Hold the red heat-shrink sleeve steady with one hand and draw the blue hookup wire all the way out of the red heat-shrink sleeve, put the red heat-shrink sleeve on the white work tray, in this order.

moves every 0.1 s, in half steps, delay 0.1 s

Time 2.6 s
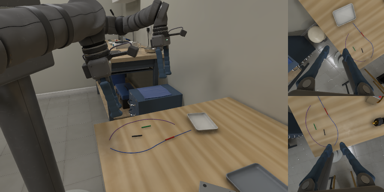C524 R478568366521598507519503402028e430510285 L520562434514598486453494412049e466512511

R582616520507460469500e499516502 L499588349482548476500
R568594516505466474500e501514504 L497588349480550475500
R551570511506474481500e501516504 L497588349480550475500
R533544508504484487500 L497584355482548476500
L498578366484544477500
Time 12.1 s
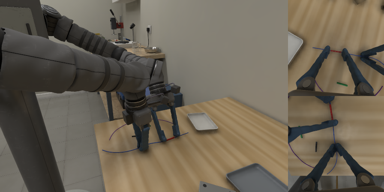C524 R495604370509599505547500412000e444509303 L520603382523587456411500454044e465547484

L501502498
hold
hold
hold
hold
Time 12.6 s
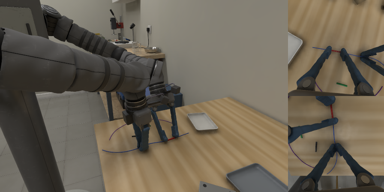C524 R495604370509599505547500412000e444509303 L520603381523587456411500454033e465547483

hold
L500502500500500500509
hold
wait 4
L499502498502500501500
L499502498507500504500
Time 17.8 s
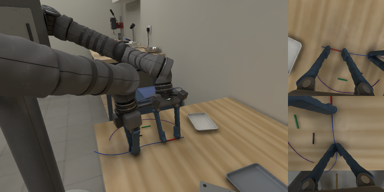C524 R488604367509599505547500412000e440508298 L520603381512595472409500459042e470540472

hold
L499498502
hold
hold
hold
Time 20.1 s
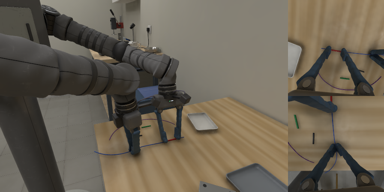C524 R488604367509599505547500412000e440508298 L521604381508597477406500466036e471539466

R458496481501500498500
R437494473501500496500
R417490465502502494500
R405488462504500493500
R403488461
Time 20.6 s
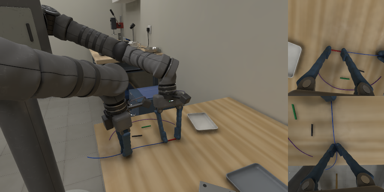C524 R480603363511599506547500412000e436507291 L521604381508597477406500466036e471539466

R409490463504500495500
R426492470
R446494480
R468496488501500498500
hold
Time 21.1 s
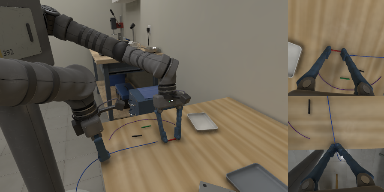C524 R464601356515599508546500411000e425505280 L521604381508597477406500466036e471539466

R495500496500500500500
hold
hold
R500500500
hold
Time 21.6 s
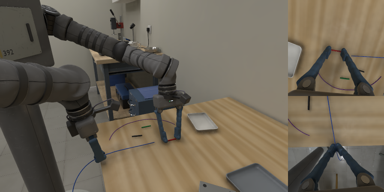C524 R462601355516598508546500411000e424505278 L521604381508597477406500466036e471539466

hold
hold
hold
L503494503500498500500
R502500501 L508482507500494500500
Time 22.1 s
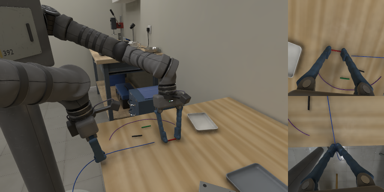C524 R462601356515598508546500411000e424505278 L521604381508597477406500466036e471539466

R508498502 L517458511500488500500
R517496507 L528438519500482500500
R535490515 L550432536500466500500
R553486524 L572438553500450500500
R578484533 L594454570500436500500
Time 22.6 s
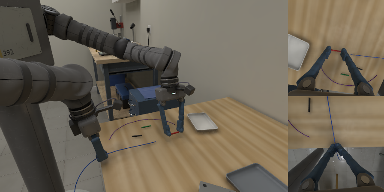C524 R464601356515598508546500411000e425505280 L524596383510597478409500458036e473535468

R594486542 L606470579500428500500
R607492546 L612488585500426500500
R611500549 L612502585501430498500
R602508545 L603516576501442498500
R587512538 L587526565501456498500
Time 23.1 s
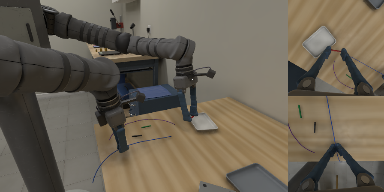C524 R481599364515599508546500411000e435504290 L544591398518597485437499423036e475528469

R564510529 L565526548501470498500
R546508520 L546520534501480498500
R528504512
L512506510
hold
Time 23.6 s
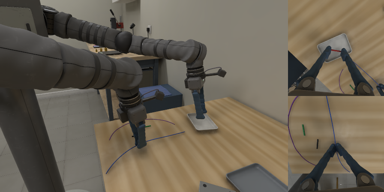C524 R494601370515599508547500411000e442506299 L556595408521597489455500411036e475527464

hold
hold
hold
R498502499 L500506500
R500506500 L501514498
R500510500 L501528498500498500500
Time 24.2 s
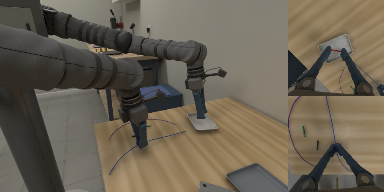C524 R494601370515598508546500411000e442506300 L557595408521597489456500410036e475527464

R500514500 L501538498
R500512500 L500538500
R500510500 L500532500
L500520500
hold
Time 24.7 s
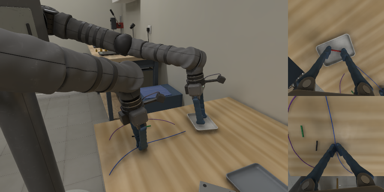C524 R494603370515599508546500411000e442508300 L557602408521597490456500410036e474529461

hold
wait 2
R500500500500500500528 L500500500500500500510
L500500500500500500506
hold
hold
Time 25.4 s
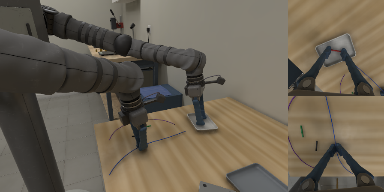C524 R495603370515598508546500411007e442508300 L557602408521597490456500410036e474530461

hold
hold
R498494499 L500494500
R496482499e496496493 L500480500
R493458496 L500452500
R489428495 L500420500
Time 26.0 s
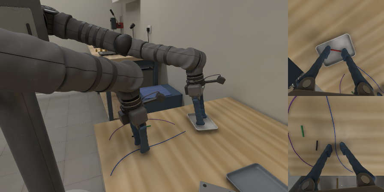C524 R494602370515598508546500411029e442508300 L557601408522597490456500410042e474530461

R486404492 L500392500
R482390490 L500376500
R484396491 L500382500
R487418494 L500408500e511452512
R491446495 L498440499
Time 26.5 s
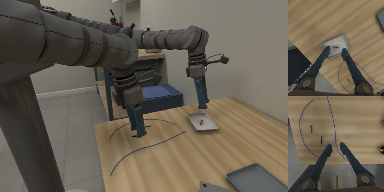C524 R492584368516598508546500411029e439498295 L557581408522597490456500410042e476522466

R496470499 L499468502
hold
L500494500
hold
R500500500
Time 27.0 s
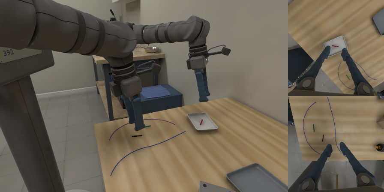C524 R491579368515598508546500411029e438493294 L557575408522597490456500410042e477518466

hold
hold
hold
hold
hold
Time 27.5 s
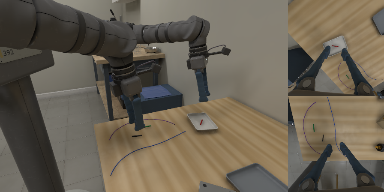C524 R491579368515598508546500411029e438493294 L557575408521597490456500410042e477518466

hold
hold
hold
hold
hold
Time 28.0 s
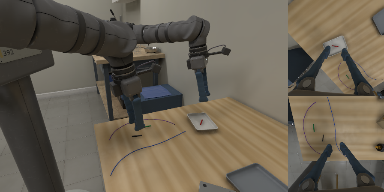C524 R491579368515598508546500411029e438493294 L557575408521597490456500410042e477518466

done
